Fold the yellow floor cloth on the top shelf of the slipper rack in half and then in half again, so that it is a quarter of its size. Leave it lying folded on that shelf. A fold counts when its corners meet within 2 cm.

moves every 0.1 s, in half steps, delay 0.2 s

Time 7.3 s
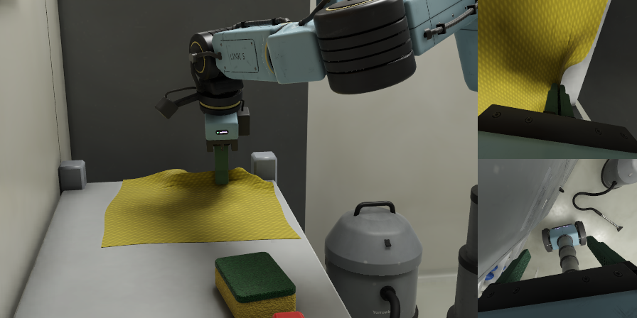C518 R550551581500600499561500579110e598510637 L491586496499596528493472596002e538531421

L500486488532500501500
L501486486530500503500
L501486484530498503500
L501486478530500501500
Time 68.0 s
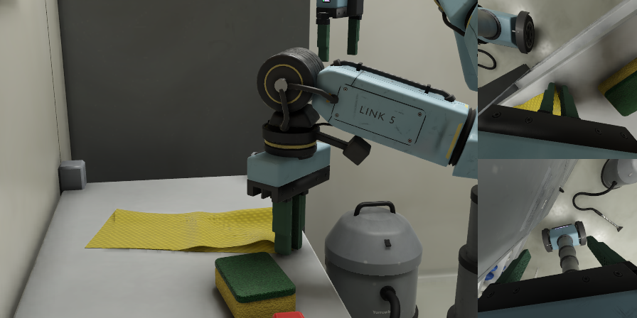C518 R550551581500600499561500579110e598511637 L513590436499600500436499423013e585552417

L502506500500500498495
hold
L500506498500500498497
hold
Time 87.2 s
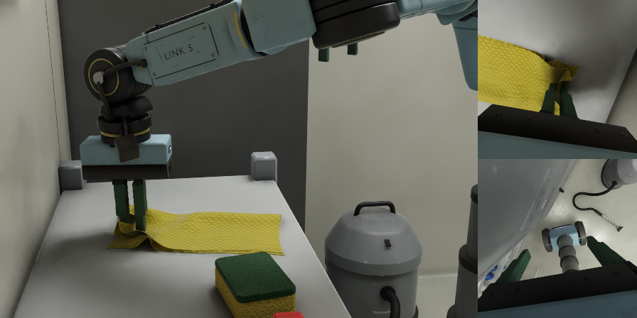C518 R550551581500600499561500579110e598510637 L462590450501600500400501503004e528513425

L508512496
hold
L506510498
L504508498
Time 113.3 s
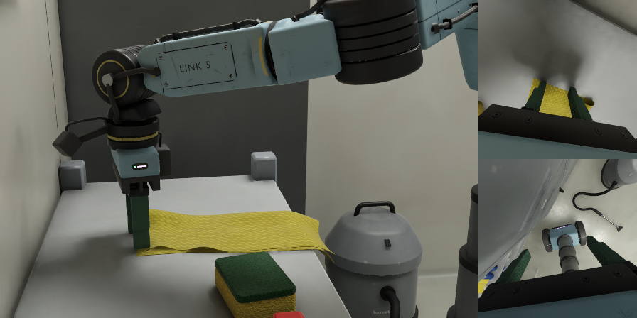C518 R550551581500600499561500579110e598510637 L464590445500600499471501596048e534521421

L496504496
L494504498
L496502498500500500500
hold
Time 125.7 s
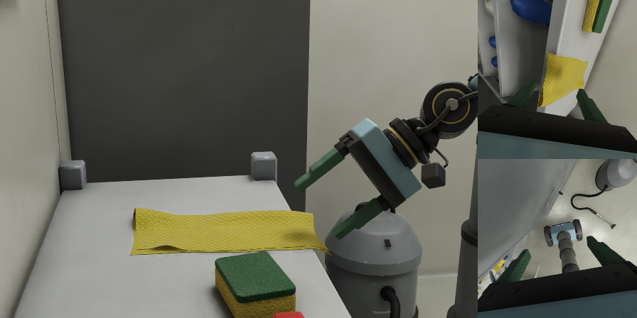C518 R550511581500600499561500579110e598471637 L524586451421560490440420493079e636520453

L500518500
L500504500500500500500
hold
hold
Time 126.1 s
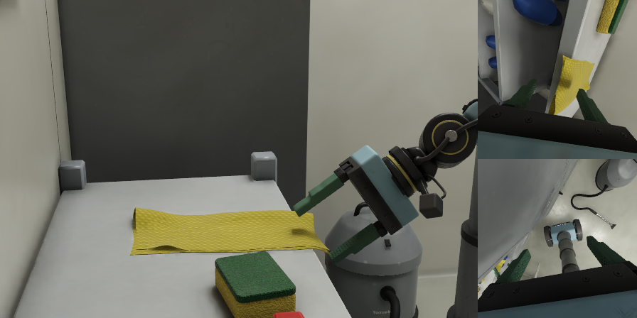C518 R550511581500600499561500579110e598470637 L523593452419558490443418493079e634525459

L500502500
L498506500
L496508500
L494508498
L494510500
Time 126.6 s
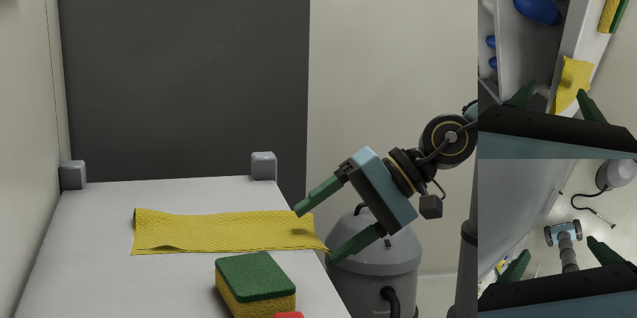C518 R550511581500600499561500579110e598470637 L523594451419558490443418493079e633525459

L496510500
L498510500
L498510500
L500510500
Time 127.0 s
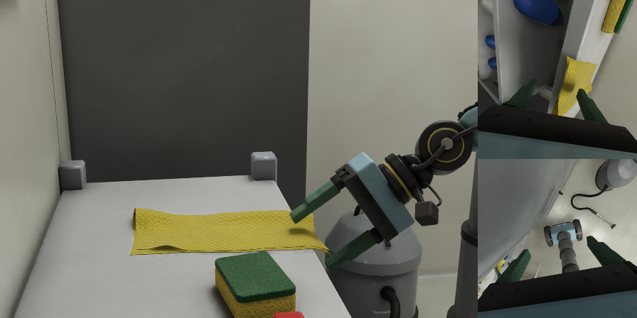C518 R550511581500600499561500579110e598470637 L522595451419558490443418493079e632526459

L500510500
L500510500
L500508500
L500508498
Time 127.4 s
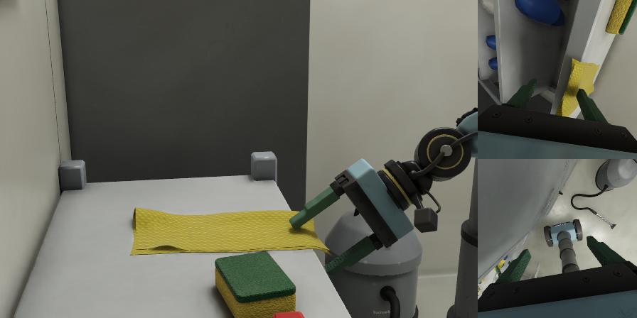C518 R550511581500600499561500579110e598470637 L522598451419558490443418493079e631528460

L500500500
hold
hold
hold
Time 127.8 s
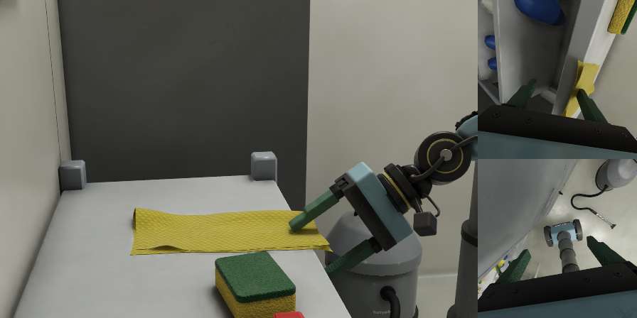C518 R550511581500600499561500579110e598470637 L522598451419557490443418493079e631528460

hold
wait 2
L502502498
L504504498
L508506500
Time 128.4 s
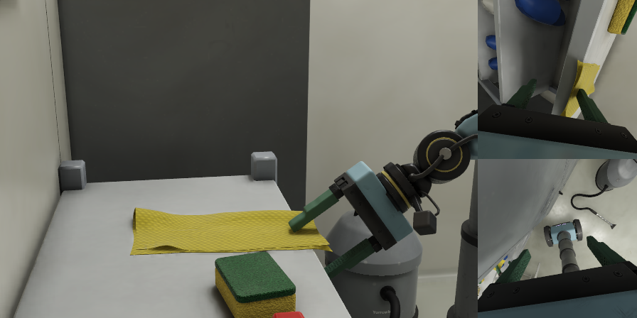C518 R550511581500600499561500579110e598470637 L522598451419558490443418493079e631528460

L512506500
L514506501
L512506500
L508504500
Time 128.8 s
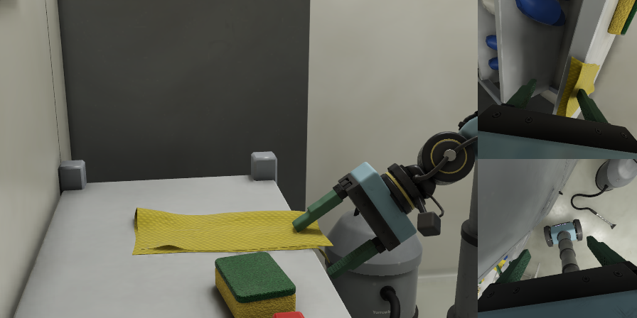C518 R550511581500600499561500579110e598470637 L523599451418557490443418493080e632527461

L506504500
hold
hold
hold
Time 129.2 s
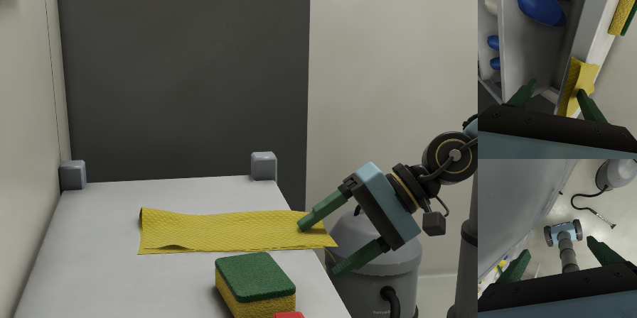C518 R550511581500600499561500579110e598470637 L525598452418557490443418493080e633527462

hold
L492496498500498498490
L480488497500498498477
L474486497
L472490497500500496484
L478486497
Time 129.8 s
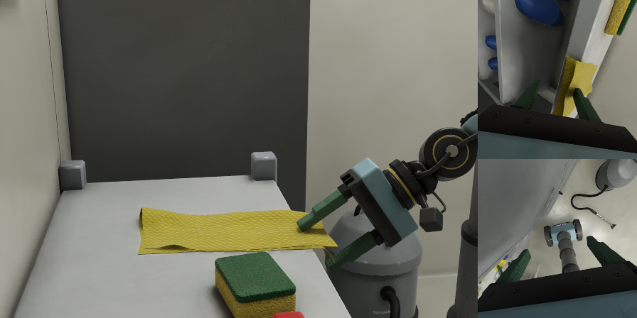C518 R550511581500600499561500579110e598470637 L523596451418557489444418493058e632527461

L494488498500500498483e499494484
L502484500e504490488
L508488502500500498484e510490494
L508488502e510492498
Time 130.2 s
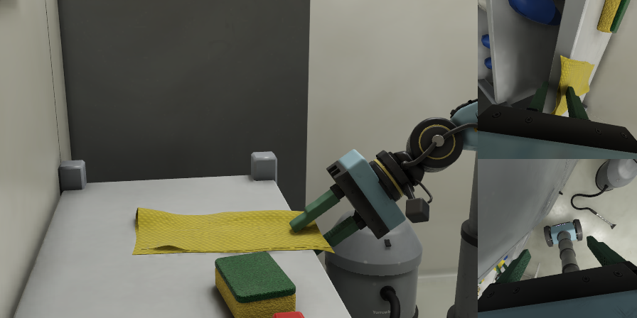C518 R550511581500600499561500579110e598470637 L519593451419558490443418493026e631526457

L510492500500500500494e510492500
L508494502500500500494e508494500
L510502500e506496502
L506504500e502498502
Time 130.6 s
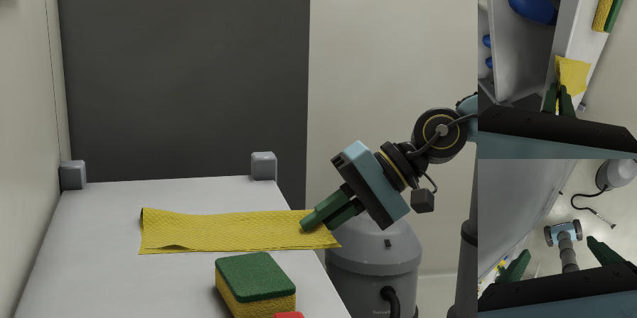C518 R550511581500600499561500579110e598471637 L521590451419557490443418493004e633525457

L502502500e500498498
hold
L502500500
hold
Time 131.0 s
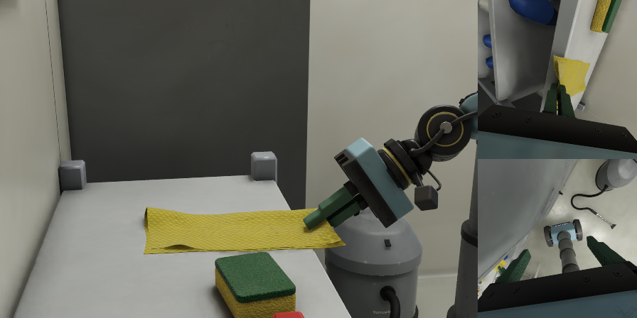C518 R550511581500600499561500579110e598470637 L522590451419558489443418493004e633524457

L500502500
hold
hold
L500498500
L502492500
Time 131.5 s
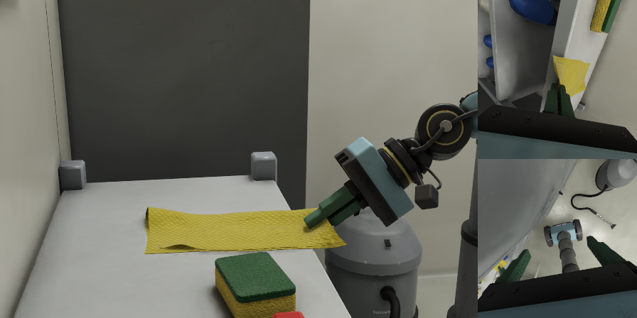C518 R550511581500600499561500579110e598470637 L522590451419558489443418493004e633524457

L500484498502500492495
L494474498503500482500
L488466500503500474500
L486462499503500470500
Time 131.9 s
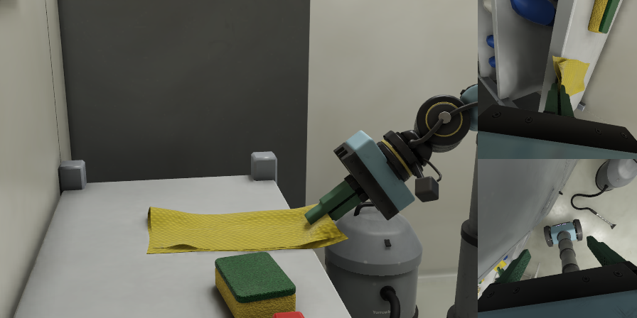C518 R550511581500600499561500579110e598470637 L521586451423563490437422492002e633522452

L484466499503502468500e443478416
L480470499503502466500e429482417
L478474497503502466500
L476478499503502466500e422504451
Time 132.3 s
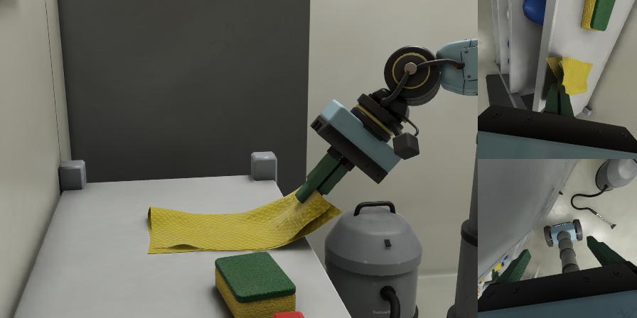C518 R550511581500600499561500579110e598470637 L518578451440580492421440491002e621518434

L474480499503502466500e421514469
L474482499503502468500
L472484497503502468500
L470486495503502468500
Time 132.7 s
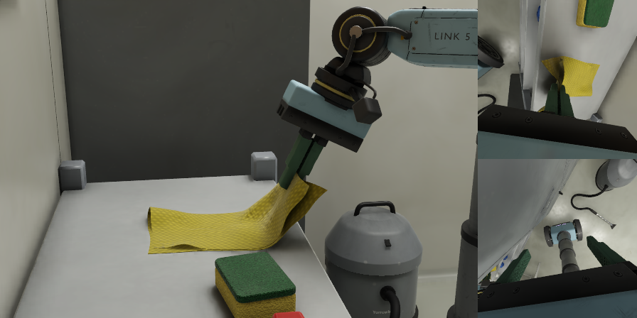C518 R550511581500600499561500579110e598470637 L513574451459591495410458491002e608519427

L468490497503502468500
L470494497503502472500
L476496499501502480500
L482498499501502486500
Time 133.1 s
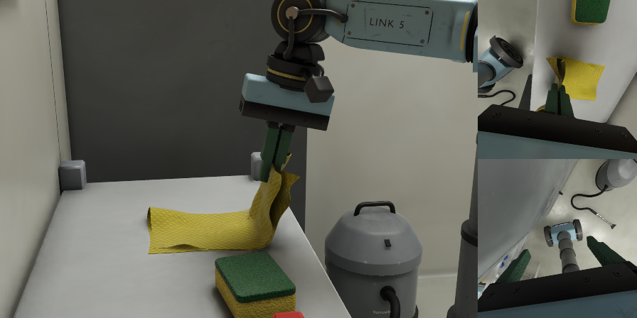C518 R550511581500600499561500579110e598470637 L506571450484599499402484492002e584518421

hold
L498500500500500498500
hold
hold
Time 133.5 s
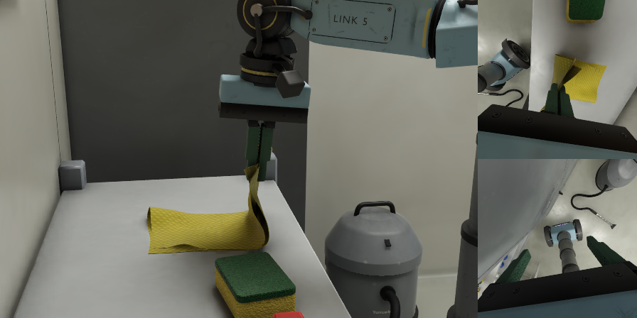C518 R550511581500600499561500579110e598470637 L503571450490599499401490492002e578517421

hold
hold
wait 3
L486502499500500492500
L472506499501502484500
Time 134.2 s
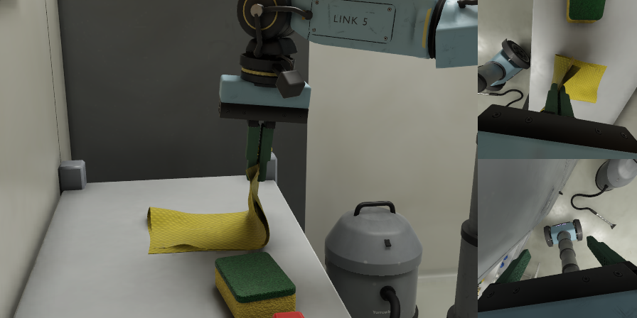C518 R550511581500600499561500579110e598470637 L503571450490599499401490492002e578517421

L458508500501504478500
L452512500503504474500
L450516500503504472500
L452520500501504472500
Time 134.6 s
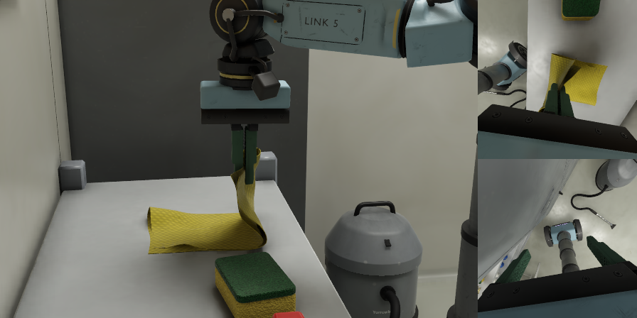C518 R550511581500600499561500579110e598470637 L496573450503600500400503494002e562516423

L454524502499502472500
L458528500501502474500
L468526499501502480500
L482520499500502488500
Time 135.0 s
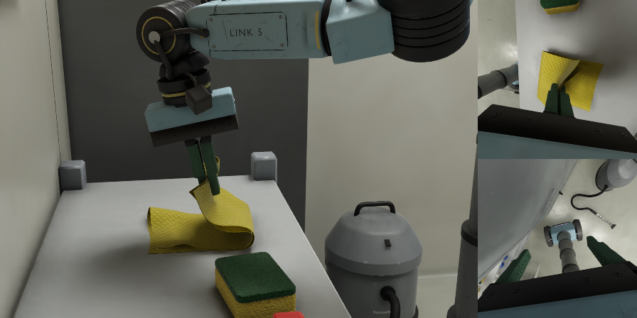C518 R550511581500600499561500579110e598470637 L487577450522597500403522496002e546514429

L494510500500500494500
L500504500
hold
hold
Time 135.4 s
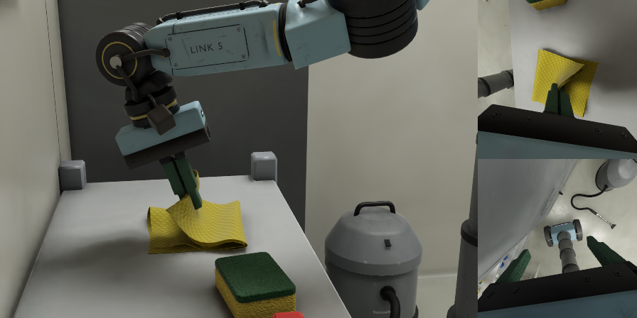C518 R550511581500600499561500579110e598470637 L483581450533594501406533497002e537514436

L500500500
hold
L498502500
L492508500500500496500
L488514500500500492500
L486518499500500490500
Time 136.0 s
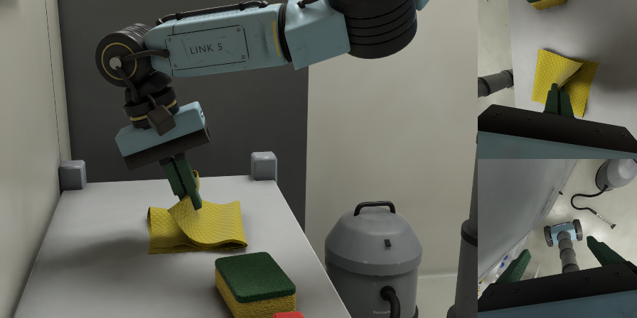C518 R550511581500600499561500579110e598470637 L482581450533594501406533497002e537514437

L488518502498500492500
L492514500
L494510500
L498506500
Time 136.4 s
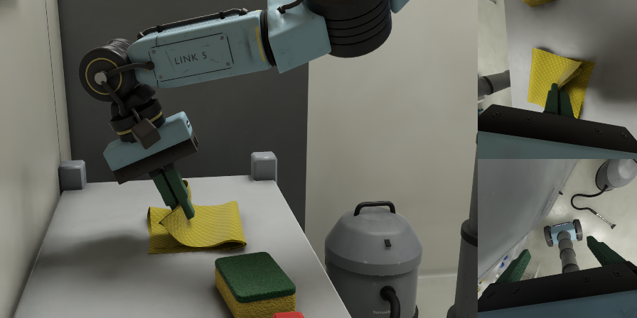C518 R550511581500600499561500579110e598470637 L480585450539592501408539497002e530515444

hold
hold
L500500500
hold
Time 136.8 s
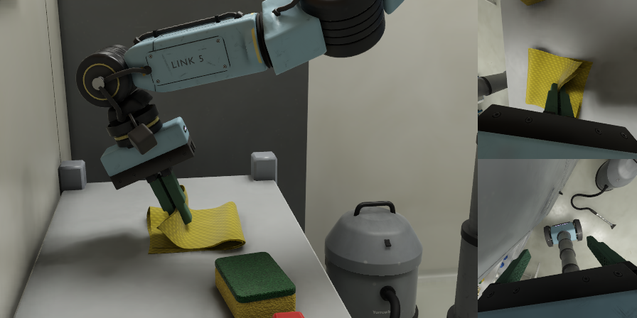C518 R550511581500600499561500579110e598470637 L479586450539592500408539497002e530515445

hold
L500492498
L502484498
L500488496500498498500
L498498494
L496506496500498500500
L496514498
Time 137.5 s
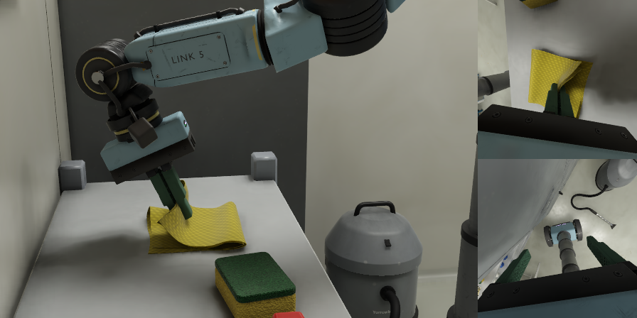C518 R550511581500600499561500579110e598470637 L479584450540592501408540497002e529514444

L498512500
hold
hold
hold
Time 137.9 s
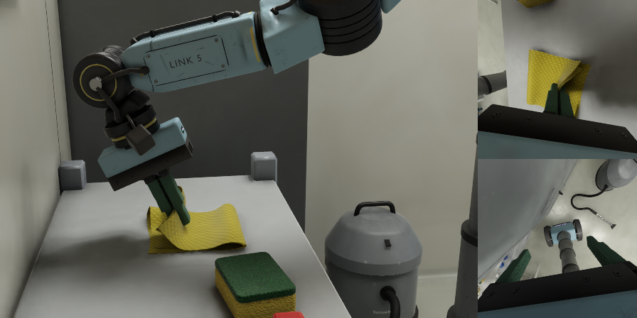C518 R550511581500600499561500579110e598470637 L479586449539592501408539496002e529515446

L498500500
L496498498500502500500
L496500500
L496502500500502500514
hold
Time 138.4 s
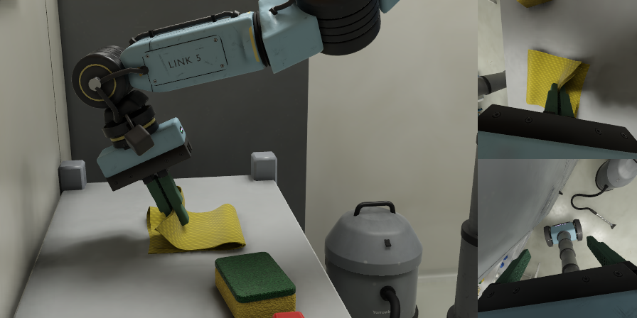C518 R550511581500600499561500579110e598470637 L478586449539592501408539497002e528514446

hold
hold
hold
hold
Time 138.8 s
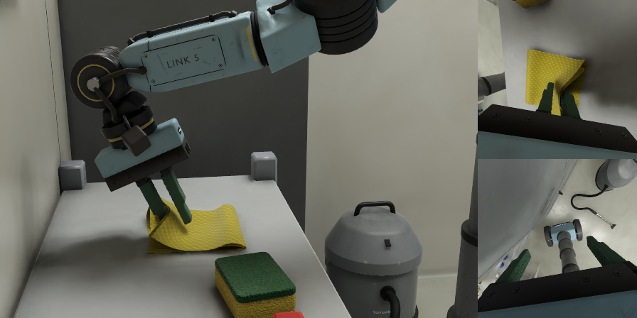C518 R550511581500600499561500579110e598470637 L478586449539592500408539497016e528514447

hold
L496494500500500500518
L492488500500500500538
L490482498500500504500
L490478498500500508535
L492468498499500514500
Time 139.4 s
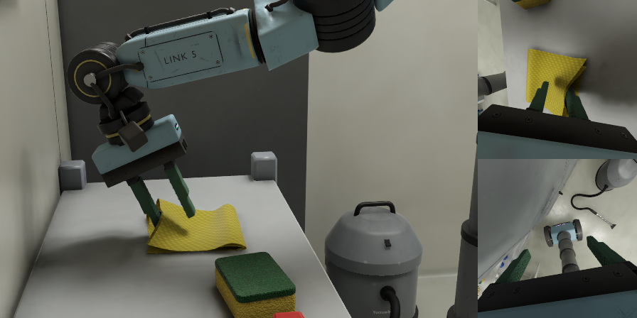C518 R550511581500600499561500579110e598470637 L476584449538592500408538497049e527514446

L496458500501500520500
L506448502501500524500e547480430
L512440502499500526500
L518444503499500524500
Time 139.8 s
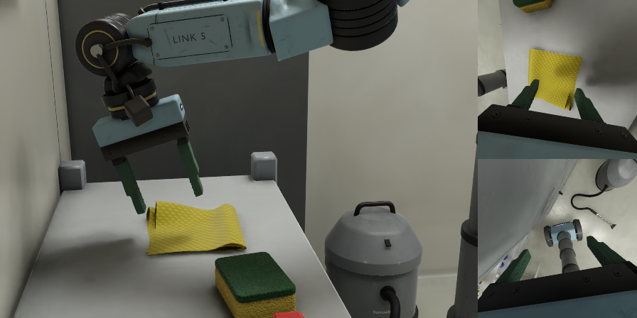C518 R550511581501600499561500579110e598471637 L476575449524597500403524497069e535511435

L518456503501500522500
L512476502
hold
L500502500500500500500
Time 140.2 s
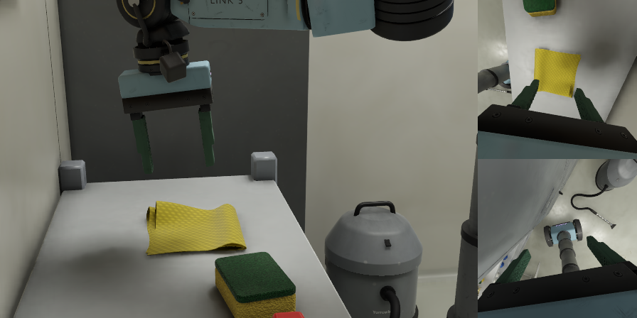C518 R550511581500600499561500579110e598471637 L479566449509600500400509497069e544508426

L500502500
hold
L500496500500500500520
L502482500500500504500
